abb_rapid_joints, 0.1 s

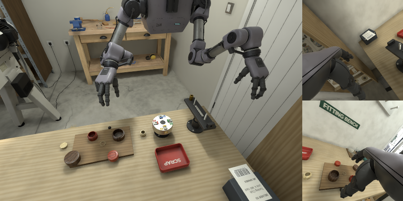R joints -3 31 128 -1 -76 50, 482 -411 176, 35 -2 -94, 80 -51 31, 95, tips 15 -8 124, 25 101 125, 5 102 125, -11 40 66, -27 38 60. L joints 39 -16 95 -16 -97 -1, 618 176 218, 0 0 -100, -100 0 0, 96, tips 15 12 123, 26 -105 124, 5 -106 125, -11 -40 66, -27 -38 60. Torso joints 657. Base. Camera 1016 -390 600, -73 22 -65, 28 96 2
T_ROB_R: MoveAbsJ [-3.4,30.7,128.4,-1.0,-75.7,50.5], vmax, fine, tool0;
T_ROB_R: g_MoveTo 94.6;
T_ROB_R: Set_thumb [15.1,-8.3,123.9];
T_ROB_R: Set_index [25.5,101.1,125.4];
T_ROB_R: Set_middle [5.0,101.6,125.3];
T_ROB_R: Set_ring [-11.3,39.9,66.2];
T_ROB_R: Set_little [-27.0,37.7,59.9];
T_ROB_L: MoveAbsJ [39.0,-15.9,95.1,-16.0,-96.8,-1.4], vmax, fine, tool0;
T_ROB_L: g_MoveTo 96.0;
T_ROB_L: Set_thumb [15.0,12.3,123.0];
T_ROB_L: Set_index [25.9,-105.4,124.4];
T_ROB_L: Set_middle [5.0,-106.2,125.3];
T_ROB_L: Set_ring [-11.3,-39.8,66.4];
T_ROB_L: Set_little [-27.0,-37.7,59.9];
Set_torso [657.4];
Set_base [0.0,0.0,0.0];

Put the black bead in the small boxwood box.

T_ROB_R: MoveAbsJ [4.8,18.3,121.0,-14.3,-86.4,51.6], vmax, fine, tool0;
T_ROB_R: g_MoveTo 76.6;
T_ROB_R: Set_thumb [15.1,2.7,123.9];
T_ROB_R: Set_index [24.5,91.1,125.4];
T_ROB_R: Set_middle [5.0,91.6,125.3];
T_ROB_R: Set_ring [-11.2,39.9,66.1];
T_ROB_R: Set_little [-26.6,37.3,60.7];
T_ROB_L: Set_thumb [15.0,11.9,123.1];
T_ROB_L: Set_ring [-11.2,-39.8,66.3];
T_ROB_L: Set_little [-26.6,-37.3,60.7];
Set_base [0.1,-0.2,0.0];
